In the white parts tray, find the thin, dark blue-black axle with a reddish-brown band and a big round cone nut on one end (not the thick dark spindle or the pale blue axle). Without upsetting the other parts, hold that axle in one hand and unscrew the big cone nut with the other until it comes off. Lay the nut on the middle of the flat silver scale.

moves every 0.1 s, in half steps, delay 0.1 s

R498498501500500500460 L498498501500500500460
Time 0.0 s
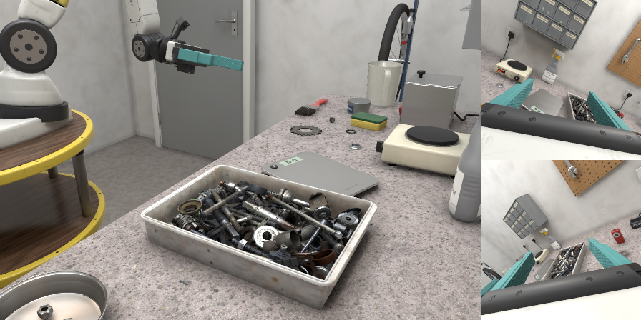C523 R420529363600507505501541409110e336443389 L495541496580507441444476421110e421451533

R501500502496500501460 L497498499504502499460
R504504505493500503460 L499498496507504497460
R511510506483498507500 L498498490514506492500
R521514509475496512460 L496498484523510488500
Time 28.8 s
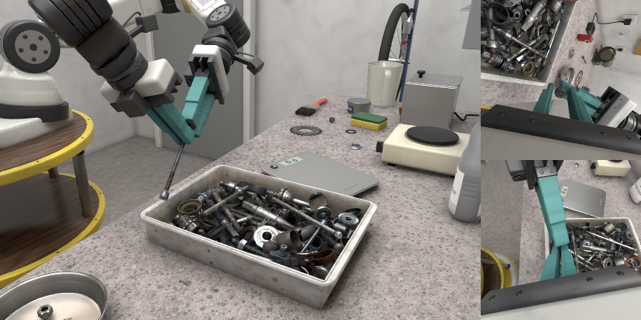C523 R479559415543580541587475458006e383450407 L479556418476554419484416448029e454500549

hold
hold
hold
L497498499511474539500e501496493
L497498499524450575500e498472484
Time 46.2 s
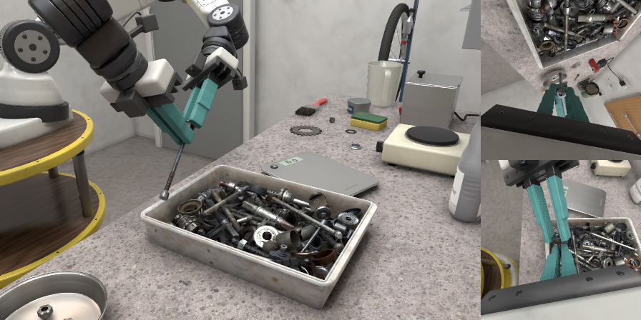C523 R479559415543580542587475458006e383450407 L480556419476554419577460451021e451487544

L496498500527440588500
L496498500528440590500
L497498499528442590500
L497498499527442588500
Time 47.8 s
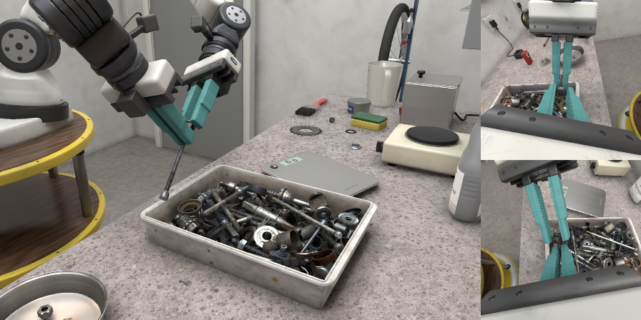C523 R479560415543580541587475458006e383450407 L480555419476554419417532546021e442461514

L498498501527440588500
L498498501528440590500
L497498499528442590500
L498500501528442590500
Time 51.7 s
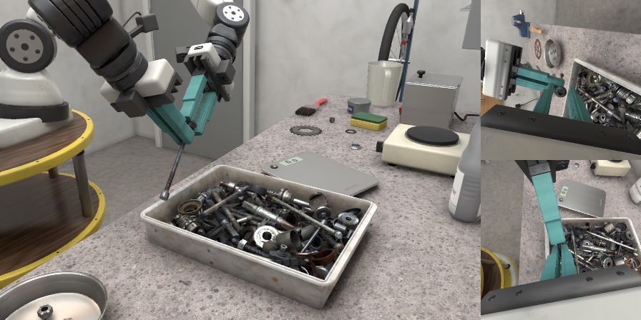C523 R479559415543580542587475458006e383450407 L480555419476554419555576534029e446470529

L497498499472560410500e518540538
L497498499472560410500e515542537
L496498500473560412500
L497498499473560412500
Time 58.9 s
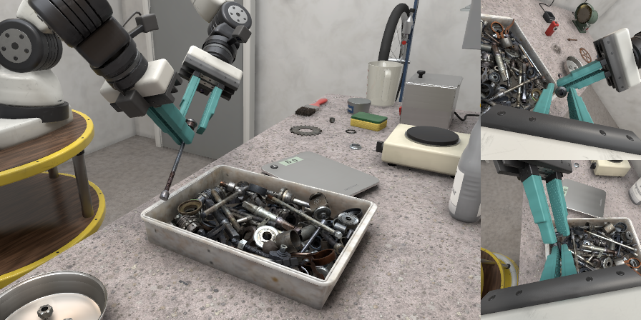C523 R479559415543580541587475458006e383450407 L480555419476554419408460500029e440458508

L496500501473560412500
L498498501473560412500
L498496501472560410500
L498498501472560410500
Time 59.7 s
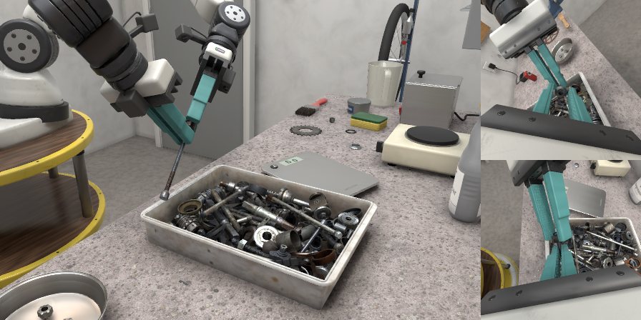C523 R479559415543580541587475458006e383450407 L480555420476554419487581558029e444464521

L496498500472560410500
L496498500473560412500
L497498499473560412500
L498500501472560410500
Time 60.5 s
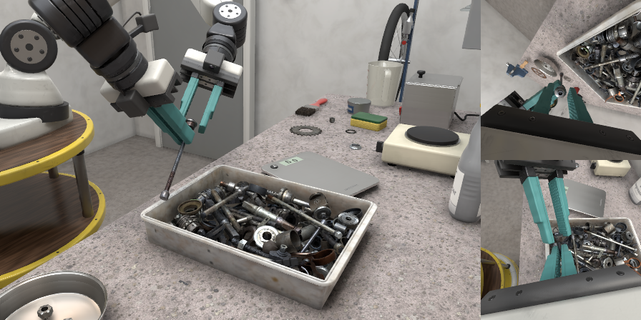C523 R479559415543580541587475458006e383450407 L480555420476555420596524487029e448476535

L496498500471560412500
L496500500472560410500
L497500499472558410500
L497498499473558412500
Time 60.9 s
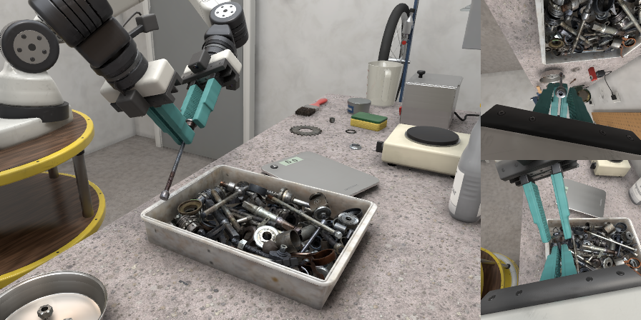C523 R479559415543580541587475458006e383450407 L480555419476554419566448446029e451489545

L498498501473560412500
L498498501473560412500
L496498500475556417500
L496498500483534448500e511550511
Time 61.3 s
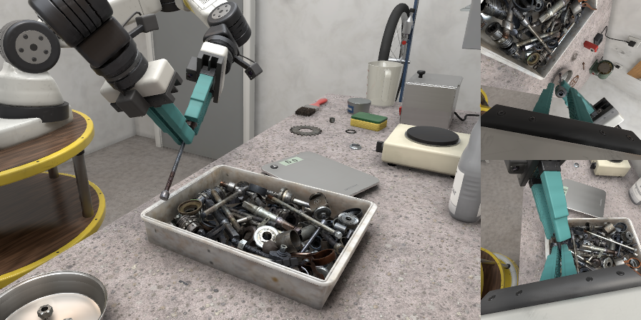C523 R479559415543580541587475458006e383450407 L480555420476554419494416445029e454502551

L497500499495512483500e508526503
L497500499
L497498497500500500471
hold
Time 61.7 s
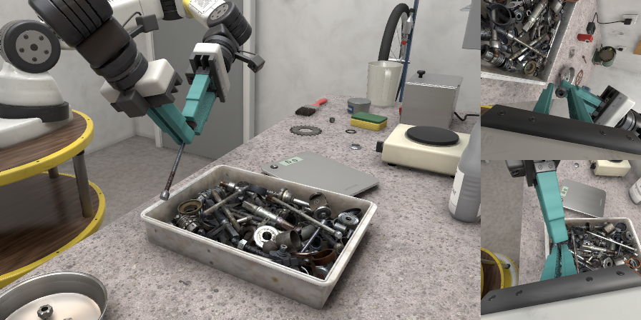C523 R479559415543580541587475458006e383450407 L480555420476554420484416448029e455505551

hold
hold
hold
hold
L496498500511474539500
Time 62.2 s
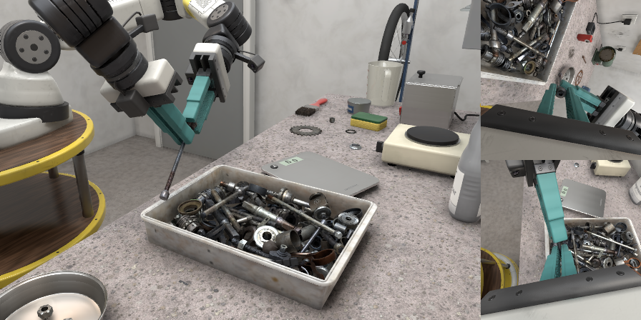C523 R479560415543580541587475458006e383450407 L480555419476554419484416448021e455505551

L496498500524450575500
L496498500527442588500
L496498500527440588500
L498498501529440588500
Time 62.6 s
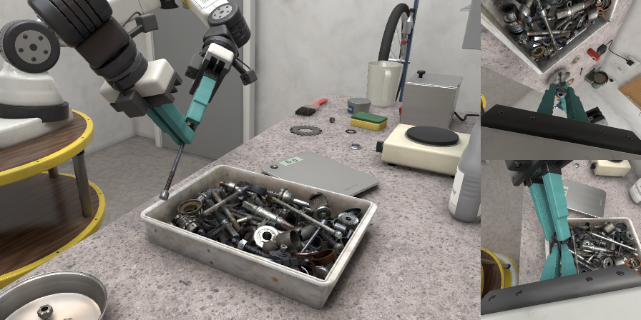C523 R479560415543580542587475458006e383450407 L480555420476554419555439443021e452494548

L496498500529442588500
L497498499527442588500
L497498499528440590500
L498498501530440589500
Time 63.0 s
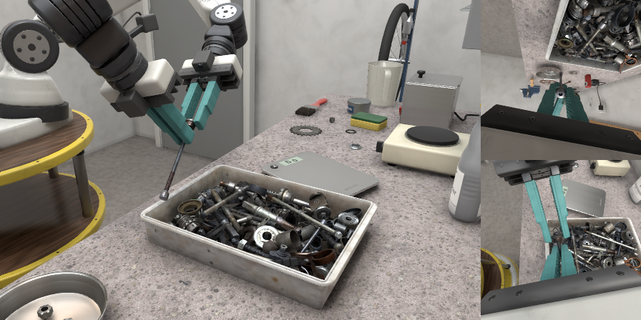C523 R479559415543580541587475458006e383450407 L480555420477554419596502474021e450482541

L496498500529442588500
L497498499527442588500
L498498501527442588500
L498498501527440588500
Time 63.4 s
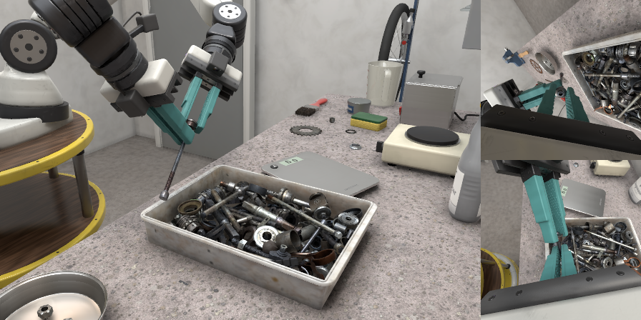C523 R479559415543580541587475458006e383450407 L480555420476554419574564521021e447473532

L497498499527440588500
L497498499527440588500
L498498501527440588500
L498498501527440588500
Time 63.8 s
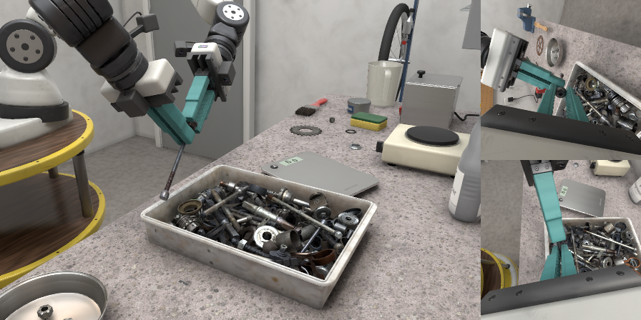C523 R479559415543580541587475458006e383450407 L480555420476554419503583555021e444465524

L498500501527440588500
L498500501527440588500
L498500501527440588500
L498500501527440588500
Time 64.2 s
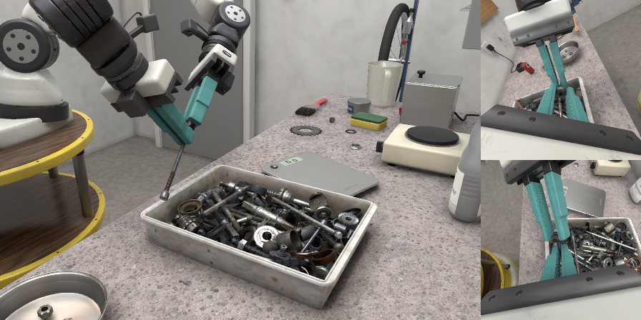C523 R479560415543580541587475458006e383450407 L480555420476554419430548552021e442461516

L498500501528442590500
L498500501528442590500
L498500501529440588500
L498498501529440588500
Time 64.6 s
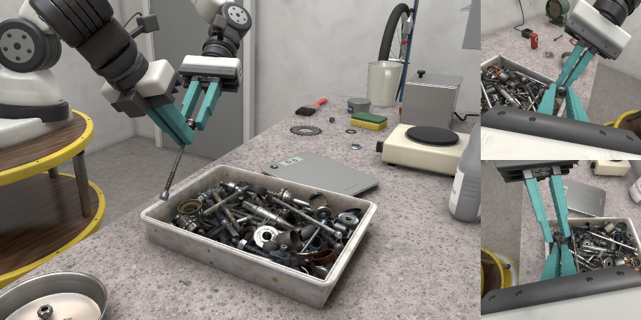C523 R479560415543580541587475458006e383450407 L480555420476553419403489522021e441460511

L498498501528440590500
L498500501528440590500
L498500501528442590500
L496498501527442588500
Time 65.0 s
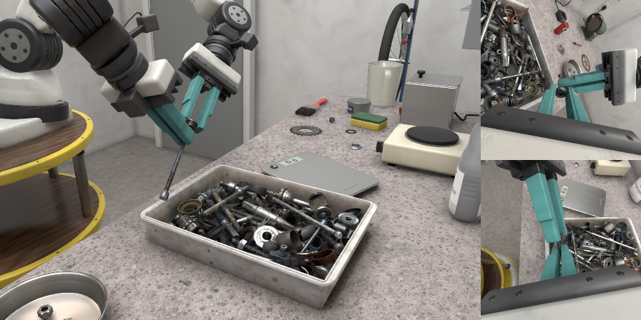C523 R479560415543580541587475458006e383450407 L480555420476554419440426468021e439457504

L496498500527440588500
L496498500528440590500e500498485
L498498501527444584510
L498498501517466552508
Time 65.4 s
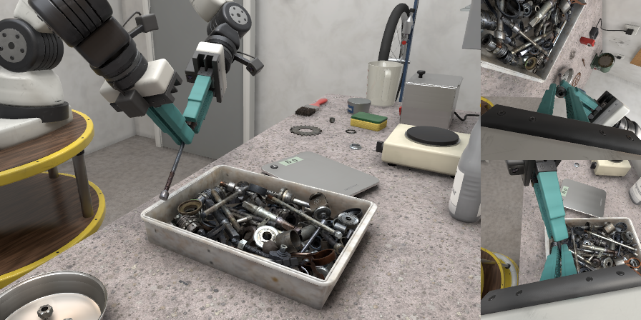C523 R479559415543580541587475458006e383450407 L480555420476554419506418443021e439456502

L497498499505488517500
hold
L496498501
hold
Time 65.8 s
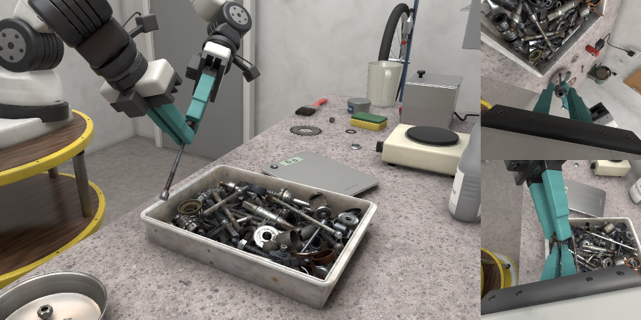C523 R479560415543580541587475458006e383450407 L480555420476554419524423441029e438456500

hold
hold
L497498499489526463500
L497498499478550425500
L498500501473560412500
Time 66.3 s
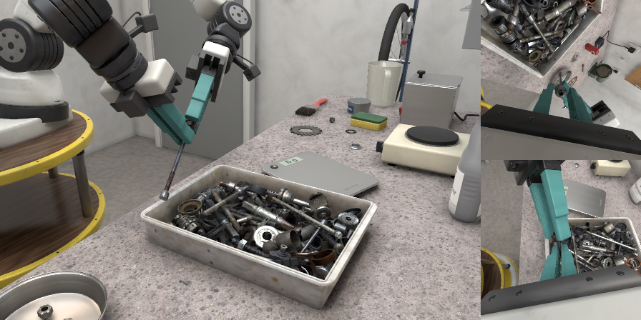C523 R479559415543580541587475458006e383450407 L480555420476554419502417444029e439456502

L498500501473560412500
L498498501472560410500
L496498500472560410500
L497498499472560410500
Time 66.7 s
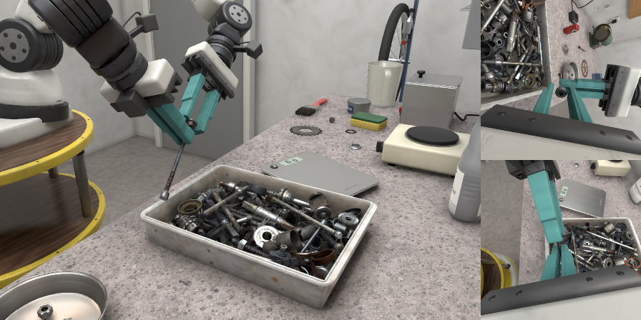C523 R479559415543580542587475458006e383450407 L480555420476554419436429471029e439457505

L498498501473560412500e512514525
L498498501473560412500
L496500501472560410500
L497500499472560410500
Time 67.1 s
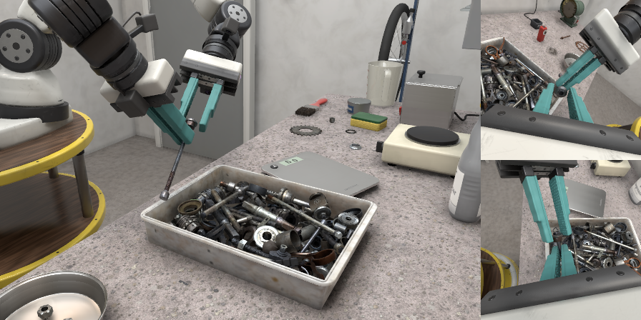C523 R479559415543580541587475458006e383450407 L480555420476554419403494524029e441459512

L497498499473560412500
L498498501473560412500
L496498501472562410500
L497498499472560410500e513522533
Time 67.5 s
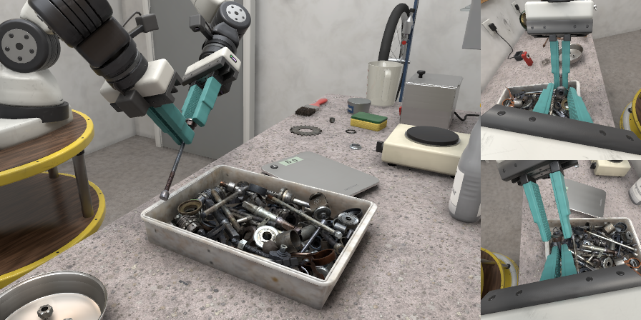C523 R479559415543580542587475458006e383450407 L480555420476554419433551554029e442461516

L497498499472560410500e514524535
L496498501473560412500e514526535
L498498501473560412500
L498498501472560410500
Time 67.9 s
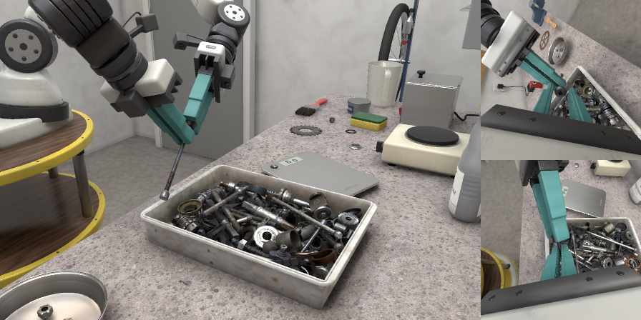C523 R479559415543580541587475458006e383450407 L480555420476554419518584551029e445467526

L497498499472560410500
L497500499473560412500
L497498499473560412500
L498498501473560412500
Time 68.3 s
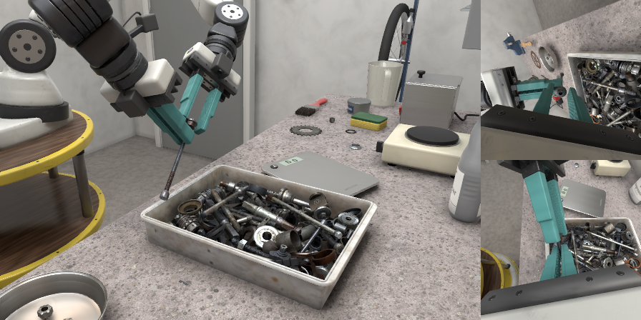C523 R479559415543580541587475458006e383450407 L480555420476554419583555512029e447474534

L496498501472560410500
L496498500472558410500
L497498499473558412500
L497500499473560412500
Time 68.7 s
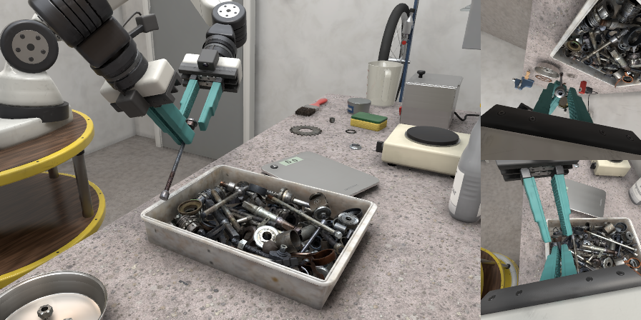C523 R479559415543580541587475458006e383450407 L480555420476554419595497470029e449481540

L497500499473560412500
L496498500473560412500
L496498500472560410500
L498498501472558410500
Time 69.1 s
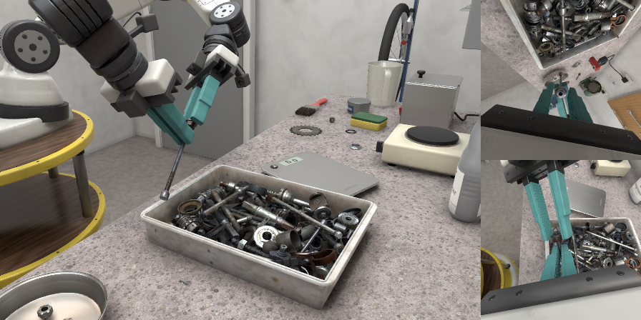C523 R479559415543580541587475458006e383450407 L480555420476554419541431441029e453496549

L497498499475554417500
L497498499486534450500
L497498499495512483500
hold
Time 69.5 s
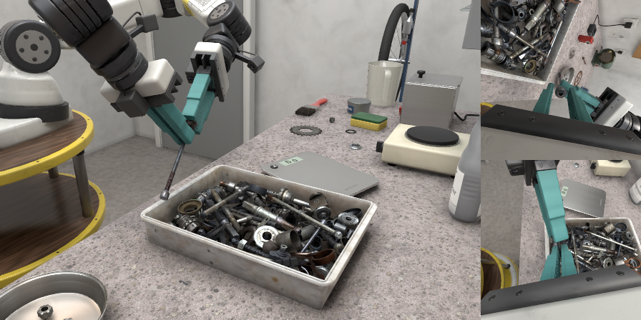C523 R479560415543580541587475458006e383450407 L480555420476554420485416448029e454504551

L496500500500500500471
hold
hold
hold
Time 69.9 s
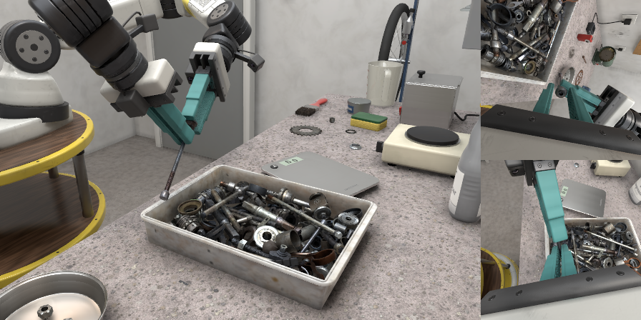C523 R479559415543580541587475458006e383450407 L480555420476554420484416448029e454504551

hold
hold
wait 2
L497498499511474537500
L497498499522450575500
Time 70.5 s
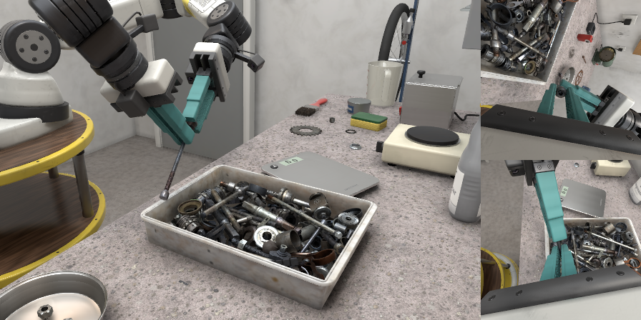C523 R479560415543580541587475458006e383450407 L480555420476554419489416447021e454502551

L496498500527442588500
L497498499529440588500
L497498499529440588500
L496498500527440588500
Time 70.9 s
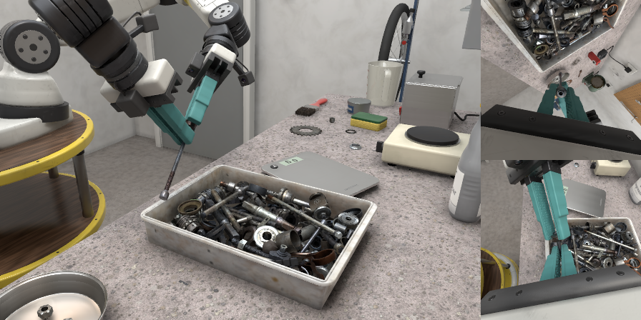C523 R479560415543580542587475458006e383450407 L480555420476554419563445445021e451490546

L496498501527440588500
L497498499528442590500
L497498499528442590500e491448452
L497498499529442588500
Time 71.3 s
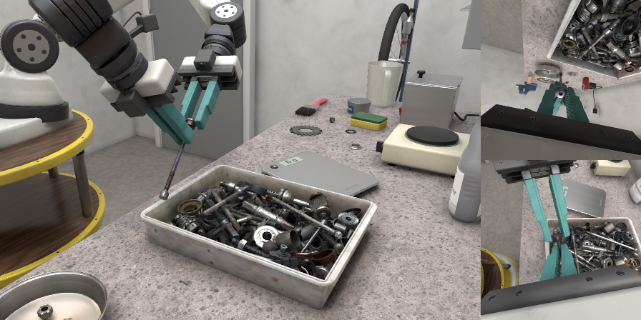C523 R479559415543580541587475458006e383450407 L480555420477554419596502474021e449482541

L496498500529442588500
L497498499527442588500
L497498499527440588500
L497498499527440588500
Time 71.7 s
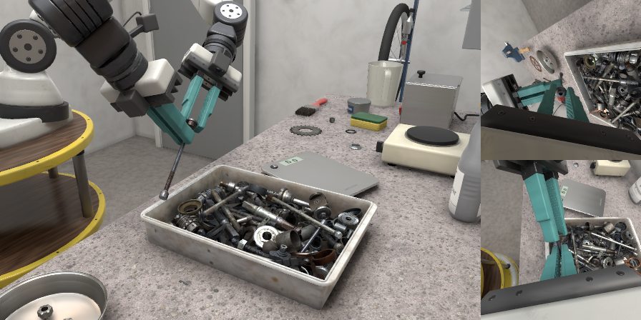C523 R479559415543580541587475458006e383450407 L480555420476554419567569527021e446469529

L497498499527440588500
L497500499527440588500
L497500499527440588500
L497500499527440588500
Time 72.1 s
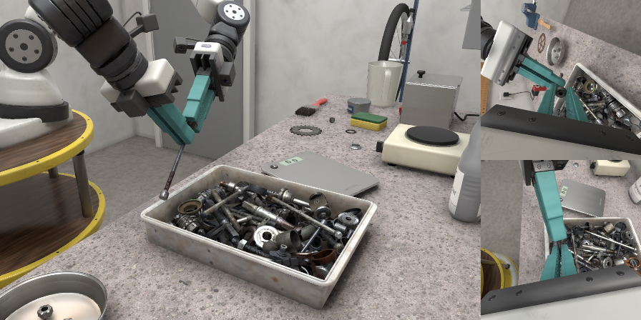C523 R479560415543580541587475458006e383450407 L480555420476554419493582557021e443463521

L497498499527440588500
L497498499527440588500
L497500499527440588500
L497500499528440590500
